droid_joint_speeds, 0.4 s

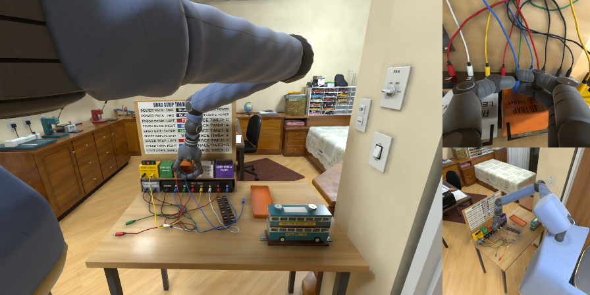R joints 93 49 -113 99 -58 2 52, 790 -287 108, 9 20 -98, 2 98 20, 2, tips 0 -13 159, 15 10 161, -15 13 161. Torso joints 796. Base. Camera -121 -425 556, 95 -4 -31, -5 -100 -2

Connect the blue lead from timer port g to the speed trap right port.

[0.00, -0.02, 0.01, -0.04, -0.01, 0.02, -0.02, 1.00, 0.000, 0.000, 0.000, 0.000, 0.000, 0.000, 0.000, 0.000, 0.000, 0.000, 0.000, 0.000, 0.000]
